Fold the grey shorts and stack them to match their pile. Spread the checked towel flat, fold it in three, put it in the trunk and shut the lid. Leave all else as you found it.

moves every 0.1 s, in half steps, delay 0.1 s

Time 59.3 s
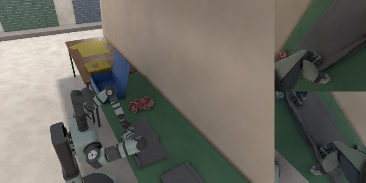C537 R496831467479597489587524542047t512510605i518570605m503569605r490569602e510735420 L488830517481598491412478457046t513490605i518431605m503431606r490431602e450716530

R472496489498500504500 L472498489
R474492490497500505500 L471492490499500502500
R478486491497500505500 L472488493
R486478493498500504500e499490488 L477482498499500502500
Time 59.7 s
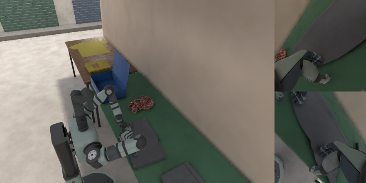C537 R491829465476596488587527542047t512510605i518569605m504569605r490569602e509734421 L483830515479597490412477458046t513490605i518431605m503431606r490431602e449715530

R493474496 L483476503
R499472497m499500500 L487474505
R504472497 L490474506
R508472497501500498500 L493472510499500497500
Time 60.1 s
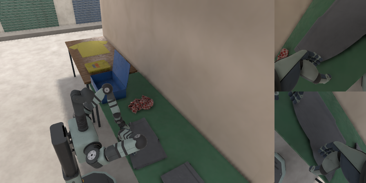C537 R490824464475596487586528542047t512510605i518569605m503569605r490569602e508729418 L480824516479597490413477458046t513490605i518431605m503431606r490431602e444710531

R512470497 L495472511
R517472497501500498500 L497474510501500498500
R519474498501500498500 L500476509
R518478500 L500480509501500498500
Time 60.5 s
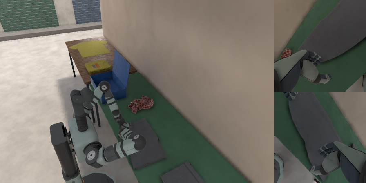C537 R494818463476596488587527542047t512510605i518569605m503569605r490569602e507725413 L479819518480598490412478458046t513490605i518431605m503431606r490431602e439706532

R513482500 L501484507501500498500
L500490504
R500496500
hold
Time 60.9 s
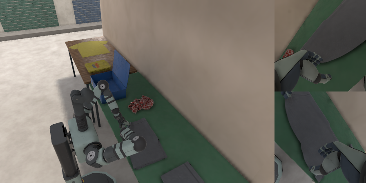C537 R496816463476596488587526542047t512510605i518569605m503569605r490569602e506724411 L480817519481598490412479457046t513490605i518431605m503431606r490431602e437704533

hold
B501502500
B503510499
B505520498
B508531497
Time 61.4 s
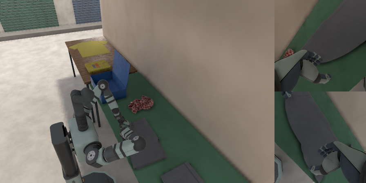C537 R496816466476596489587526542047t512510605i518569605m503569605r490569602e506724415 L480816522481598491412479458046t513490605i518431605m503431606r490431602e437704537

B511541497
R497498505 B514550496
B516556495
B518561494
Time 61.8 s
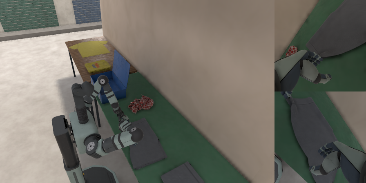C537 R492816486476596488587526541047t512510605i518569605m503569605r490569602e501724434 L476817543481598491411479459046t513490605i518431605m503431606r490431602e434704557

B518564494
B518565494
B518565494
B518563494
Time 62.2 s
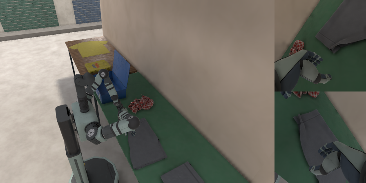C537 R487815513476596489588526539047t512510605i518569605m503569605r490569602e496724460 L473817570481598491411479460046t513490605i518431605m503431606r490431602e431704584

B517558495
B515552495
B512545496
B510536497
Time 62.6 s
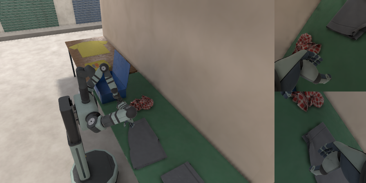C537 R485816534476596489589527538047t512510605i518569605m503569605r490569602e493724478 L471817590481598491410479462046t513490605i518431605m503431606r490431602e429704603

B507527498
B504516498
hold
hold
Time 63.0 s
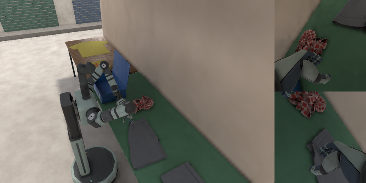C537 R483815543476596489589526538047t512510605i518569605m503569605r490569602e491724489 L470817600481598491410479462046t513490605i518431605m503431606r490431602e428704615

hold
hold
hold
R502500510 L504498502501502498500
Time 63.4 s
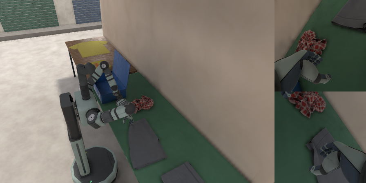C537 R483816542476596490589526538047t512510605i518569605m503569605r490569602e491724489 L470817599481598491410479462046t513490605i518431605m503431606r490431602e428704615

R509500515500498500500 L510494498501506498500
R514500519501498498500 L517492492502510496500
R516502524501496498500 L522492490502512496500
R519506527501496498500 L524492489502514494500
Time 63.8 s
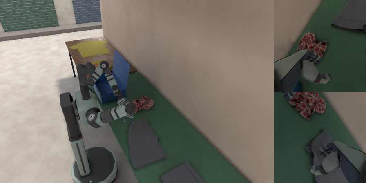C537 R486816546477597489588526539047t512510605i518569605m503569605r490569602e491725491 L474816598482598494407481468046t513490605i518431605m503431606r490431602e428704614

R519508527501496498500 L527492488500516494500
R516510524501496498500 L529492488500516494500
R515510521501496498500 L529492488502516494500
R515512517 L530494486502518494500
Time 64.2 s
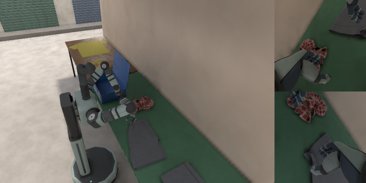C537 R490818551478597489587525542047t512510605i518569605m503569605r490569602e492726494 L479814596485599496404485477046t513490605i518431605m503431606r490431602e429705614

R512516514 L529496484500520496500
R509522510 L529496484500522496500
R509524510 L530494485500524496500
R506524507 L530496485500524496500
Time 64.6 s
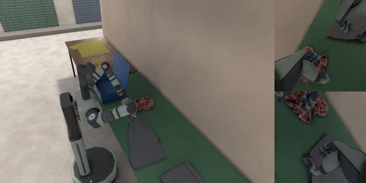C537 R493822554478597489587525542047t512510605i518569605m503569605r490569602e493729497 L486813593488599499401488492046t513490605i518431605m503431606r490431602e431706614

R501524503 L530498485500524496500
R496524498 L530498485500524496500
R493522497 L529498484500524496500
R489516495e506520500 L529498484500524494500
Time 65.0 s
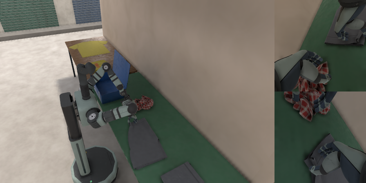C537 R493828555478597489587525542047t512510605i518569605m503569605r490569602e494733499 L494813589491600501401491512046t513490605i518431605m503431606r490431602e433709615

R483512493 L529498484498524495500
R481506490 L529500484498524495500
R475502487 L530500485498524495500
R469500485 L530500485500526496500
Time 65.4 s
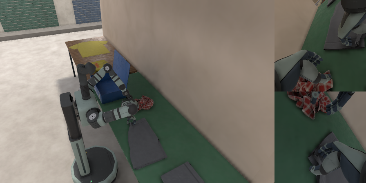C537 R490830553478597489587525542047t512510605i518569605m503569605r490569602e495735499 L500813586495600501404494527046t513490605i518431605m503431606r490431602e435712616

R467500486 L530498486500526496500
R466500483 L530498486498526495500
R466498483 L530500486497526497500
R467498486 L530500486497526497500
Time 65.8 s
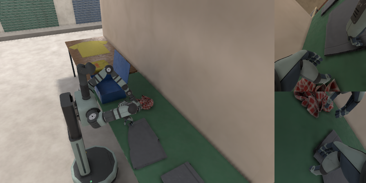C537 R483830549478597489587524542047t512510605i518569605m503569605r490569602e494734501 L507813583498600501412498548046t513490605i518431605m503431606r490431602e439717616

R469500487501500498500 L530500485497526497500
R473498486502502496500m501499500 L529502484497528497500
R481494490502506494500 L529502484497528497500
R485482494504512491500 L529502484498528495500
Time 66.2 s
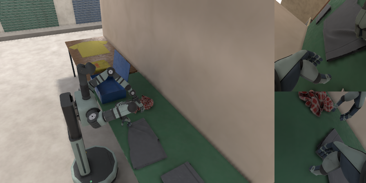C537 R478829547480598491589522541046t512510605i518569605m504569606r490569602e493733505 L514814580500600499423501564046t513490605i518431605m503431606r490431602e443722615

R491468496505518487500 L527502483498530495500
R494462500504524484500e461446555 L521502485497528497500
R496464500504526486500e447438562 L517502485496524498500
R499468502504528486500e443442558 L514502487495522496500
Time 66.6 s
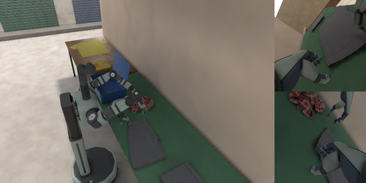C537 R477824546488599496595513529046t512510605i518569605m504569606r490569602e488726512 L519814577502600498436503577046t513490605i518431605m503431606r490431602e446727614

R502470501504528486500e442450549 L513504486497520497500
R506474500501526487500e446458540 L510504487496518498500
R508476501502522490500e460470527 L508502491498516499500
R507480503501518492500e476484516 L505500493499512497500
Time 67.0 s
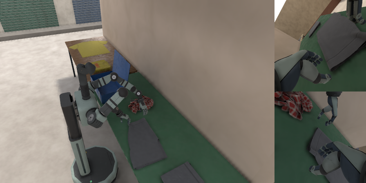C537 R478817547497600499600503508046t512510605i518569605m504569606r490569602e474713525 L522815574503600494450506586046t513490605i518431605m503431606r490431602e449735613

R506486502500514494500 L502502494499508497500
R502492501 L499500497498506499500
R500496500501502498500
L498498499
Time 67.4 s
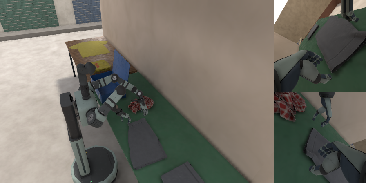C537 R480815548500600500600500502046t512510605i518569605m504569606r490569602e471712526 L523815573504600493454508588046t513490605i518431605m503431606r490431602e450736612

hold
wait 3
R497500497 L497500497
hold
R498500499
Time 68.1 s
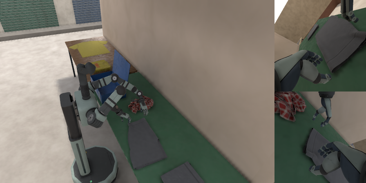C537 R480816547500600500600500502046t512510605i518569605m504569606r490569602e471712526 L523816573503600493454507588046t513490605i518431605m503431606r490431602e450737612

hold
L498498499
R502500501500504500500 L499498497
R508500501500510500500 L500498496502502501500
R516500504503518499500 L501500492501504503500
R521502507503524499500 L502502490501504503500
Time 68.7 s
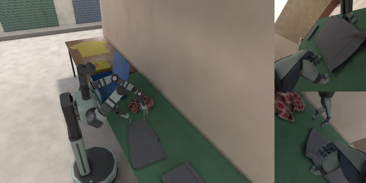C537 R481816548500600500600500497046t512510605i518569605m504569606r490569602e472713526 L523815573503600494454507589046t513490605i518431605m503431606r490431602e450737611

R525504508503528499500t500501500e499506508 L503506488502506505500t500499500
R527506509505532498500 L503508488502506505500
R527508507505534498500i500499500 L504510486502506505500i500501500m500501500r500501500
R524512506503534497500 L505512487502508505500
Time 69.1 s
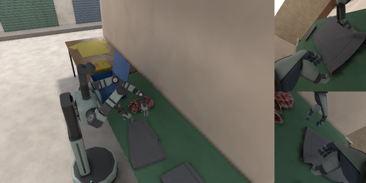C537 R487817550501600503597499475046t512510605i518569605m504569606r490569602e472715528 L524817570499600495458504590046t513490605i518431605m503431606r490431602e452741608

R524512506503536497500m499499500r500499500 L504516486502508505500
R519514506505536498500 L503518488502508505500
R517516505504530500500 L502518490503506503500
R516520503503522499500 L502520490501504503500
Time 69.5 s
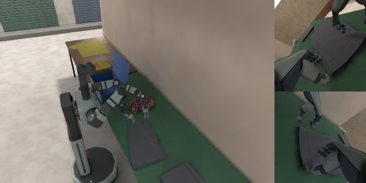C537 R492820551503600505587500451045t512510605i518568605m503568606r490568602e473719531 L525821568495600497463501593045t513490605i518432605m503432606r490432602e455748604

R514524502501514498500 L502522490
R511530500 L499526491
R508530501 L499524493
R504524500 L498520495
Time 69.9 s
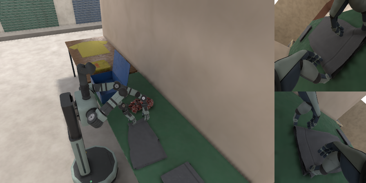C537 R495825552504600505583499444045t512510605i518568605m503568606r490568602e474724533 L526825566494600497464501593045t513490605i518432605m503432606r490432602e455753602

R500516500 L499512497
R500506500
L496500498
hold
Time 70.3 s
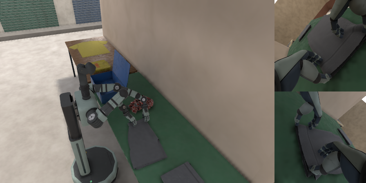C537 R496829552504600505583499444045t512510605i518568605m503568606r490568602e475727535 L526829566494600497464501593045t513490605i518432605m503432606r490432602e456756601

hold
R497500497 L495498496
R498500495 L494500493
R499502493 L491502490
R499504493 L490504487
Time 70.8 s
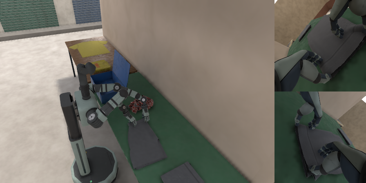C537 R496829551504600505583499444045t512510605i518568605m503568606r490568602e475727535 L526829565494600497464501593045t513490605i518432605m503432606r490432602e456755601

R499506493 L492504488
R500506496 L495506491
R499508497 L496508494
R499510497 L497510497
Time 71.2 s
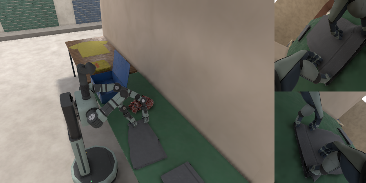C537 R496831550504600505583499444045t512510605i518568605m503568606r490568602e476728535 L525831563494600497464501593045t513490605i518432605m503432606r490432602e456756600

R499508497 L498510499
R498506499 L498506499
R498504499
L496502500
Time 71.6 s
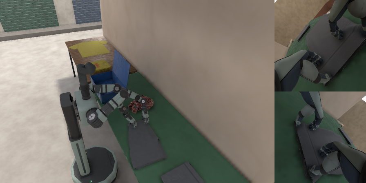C537 R496833550504600505583499444045t512510605i518568605m503568606r490568602e476729535 L525832563494600497464501593045t513490605i518432605m503433605r490432602e456757599

Rt500501500
Lm500499500
L496502498502500501500
R498504499
R498506499
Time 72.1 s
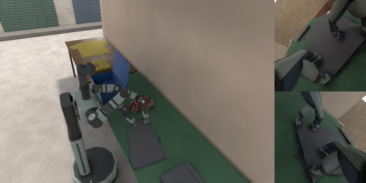C537 R496833550504600505583499444045t512510605i518568605m503568606r490568602e476729535 L525832562494600497464500593044t513490605i518432605m503433605r490432602e456757599

R498506499t501501499 Lr500500501
hold
Rt501502500m501500500 Lm501499500
hold
Rt500503500i500498500m500498499r500498500 Lt500498500i500502500m500501500r500502500
Rt500506500r500495500 Lt500495500r500505499
Rt501512499i500494500m500497500r500494500 Lt500487498i500507499m500503500r500506499
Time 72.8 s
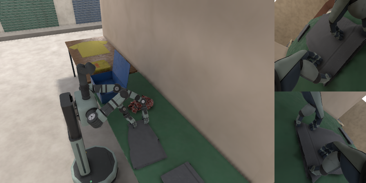C537 R496833550504600505583499444044t513511604i518567605m503567605r490567602e476730535 L525832563494600497464500593043t513489605i518433605m504433605r490433603e456757599

Rt501519498i500491499m500495500 L497502501t501480496i500511498m500506499
R499504497500500500500t502521496i500489498m500494499r500497500 Lt501480495i500512498m500507499r500504500
Rt501518496i499489498m500493499r500496500 Lt501488497m500507499r500505500
R498502499t500508498i500494499m500494499r500494500 Lt500498500i500503500m500506500r500506500
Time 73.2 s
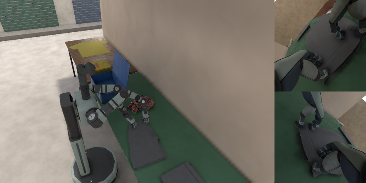C537 R496833550504600506583500444020t514527602i518558604m503562604r490562602e477730535 L525832562494600497464500593017t514470601i518444604m504437604r490438602e456758599

Rt499500500i500498500m500496500r500494500 Lt499504502r500506500
Rt499497501r500496500 Lt499505502i500499501r500504500
Rt499493502i500503501m500500501r500501500 Lt499507502i500497501m500501500r500499500
Rt499489503i500506502m500502501r500505500 Lt499509502i500494501m500499501r500495500
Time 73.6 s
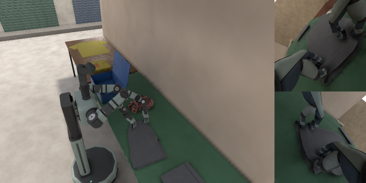C537 R496833550504600505583499444014t514530602i518555604m503559604r490556603e477730535 L526832562494600497464500593017t514472602i518445604m504440605r490444602e456758599

Rt499488502i500506501m500503500r500506500 Lt499509502i500494501r500494500
Rt499489502i500506501m500503501 Lt500508501i500494501r500495500
Rt499490501 Lt500507501
Rt499491501i500503500 Lt500505500i500497500r500498500
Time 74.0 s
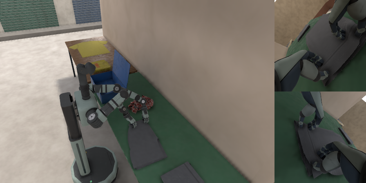C537 R496833550504600505583499444028t513521604i518561605m503562605r490562603e477730535 L525832562494600497464500593031t513482604i518439605m504438605r490438602e456757599

Rt500491501i500502500m500501500 Lr500499500
Rt500500501i500499500m500499500r500496500 Lt500497500i500501500r500503500
Rt501508499i500495499m500498499r500493500 L496504500t501490499i500505500m500502500r500507500
Rt501515497i500491498m500496499 Lt501481496i500509498m500504499
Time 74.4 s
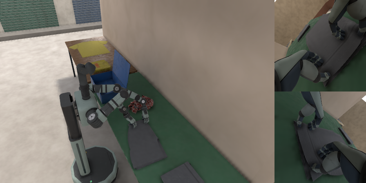C537 R496833550504600505583500444031t513518604i518562605m503561605r490561603e477730535 L525832562494600497464500593033t513484605i518438605m504438605r490439602e456757599

Rt501518495i500490498m500495499 Lt502476493i499513497m500507498
Rt501517495i500491498m500495499 Lt501482494r500503500
Ri500493499m500495499r500498500 Lt501491497i500506499m500506499r500503500
Rt501509497i500493499m500495499r500497500 Li500506499m500505500r500503500
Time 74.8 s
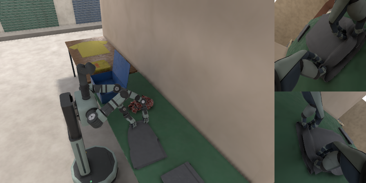C537 R496833550504600505583500444011t514532601i518553604m504558604r490556603e477730535 L525832562494600497464501593007t514464600i517447604m504442604r490444602e456758599

Rm500495499r500496499 Lt500497500r500503500
Rt500508498i499493498m500494499 Lt500494498i500507498m500505499r500503500
Ri499492498r500497500 Lt500492497i500508498m500505499r500504500
Rt500510496i499491497m500494499r500497500 Lt500489496i500510497m500506499
R496504500t501512494i500489496m500493498r500497500 Lt501486494i500512496m500507498
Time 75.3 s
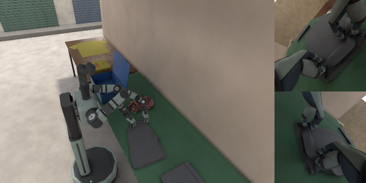C537 R496833550504600505583499444003t515537601i517551604m503554604r490551602e476730535 L525832562494600497464501593003t515463600i517448604m504446604r490448602e456757599

Rt501514494i500488496m500492498r500497500 Lt501485493i499513495m500508498r500502500
Rt501516492i499487495m500492497 Lt501485493i499514495r500503500
Ri499486495 Lm500508498
Rt501517491m501492497r500498500 Lt501484492i500515494m500508497
Li500516494r500502500
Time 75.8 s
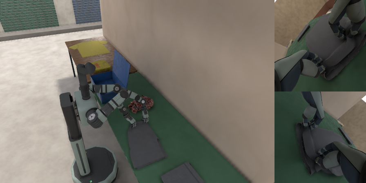C537 R496833550505600505583499444001t515538601i518551604m503552604r490549603e476730535 L525832562494600497464501593001t515461601i518448605m503448605r490451602e456757599

Ri499485494 Lm501508497r500502500
Rt501518491m500493497r500498499 Lt500483491
Ri499484494 L497504503i498516494
Rm500494498 Lt500483491m500508497r500501500
hold
Rm500493498 Li499517494
Rt501518490r500498500 Lr500501500
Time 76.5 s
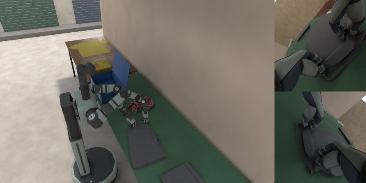C537 R496833550505600505583499444000t515538601i518551605m503549604r489546602e476730535 L525832562494600497464501593000t516462601i519449605m504449605r490453603e456758599

Ri499483493
Rt501519490 Lt500482491i498517493m500508497r500502499
hold
Lm500509497
R497502501i496484494m501493497 L497502503t500481490r500501500
R497496501r500499500 L497498503i498518493
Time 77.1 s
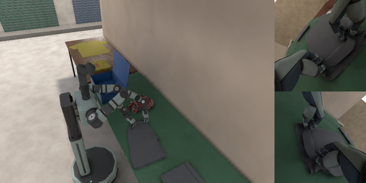C537 R496833550505600505583499444000t515538601i520550605m503548604r489545602e476730535 L525832562494600497464501593000t516462601i519449605m503450605r489454602e456758599

R497488501t501519490 L497490501r500501500
R496480498i498483493r500499500 L497480501
R497474497t502520490 L498472499m501508496r500501500
R497470497r500499500 L496468498t499480489r500501500
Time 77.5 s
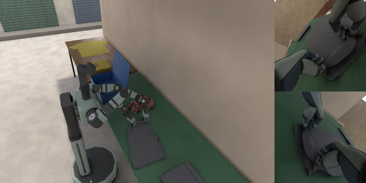C537 R496830550504600505583500444000t515538602i519550605m504547604r489545602e476727534 L526829562494600497464500593000t517462601i521449606m503451605r489455602e456754600

R499470497m500493497 L497470497
R499472497i498482492r500499500 L499470497
R499476497 L499474497
R501480498t502520489r500499500 L498480499m500508496
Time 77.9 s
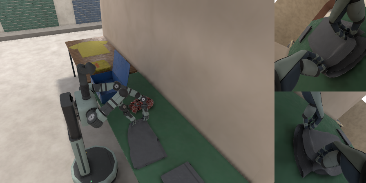C537 R496825549504600505583500444000t515538602i519550606m503548605r489544602e475723532 L526824562494600497464500593000t518462601i522449606m504451605r489456602e456751600

R498488499 L498488499
hold
R498498499
L496498500
Li495518492
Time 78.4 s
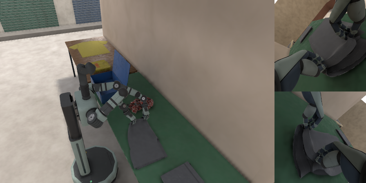C537 R497823549504600505583500444000t515538602i519550606m503548605r489544602e475721531 L526822562494600497464500593000t518462602i522449606m503451605r489456602e456749600

hold
hold
Li499519492
Lt501481490
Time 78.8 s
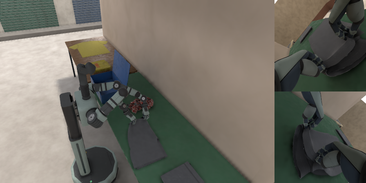C537 R497823549504600505583500444000t515538602i519550606m503548605r489543602e475721531 L526822562494600497464500593000t516461601i517448606m503452605r489456602e455749600

R497502501
R497506501 L496496500
R497512501 L494494500
R497518503 L494492500
R497520503 L492494499
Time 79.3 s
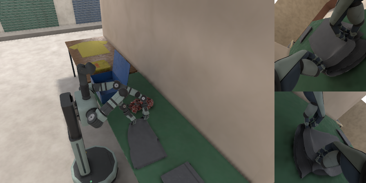C537 R497825550504600505583500444000t515538602i519550606m503547605r489543602e475723532 L525821562494600498464500593000t516461601i517448606m503451605r489456602e455748600

R497520503 L491494501
R497514503t501518491i498483493 L493494501
R495506502t500509496i498488496m500496498r500502500 L496494500r500501500
R495500502t498495501i498497499m500501500r500506500 L496494500
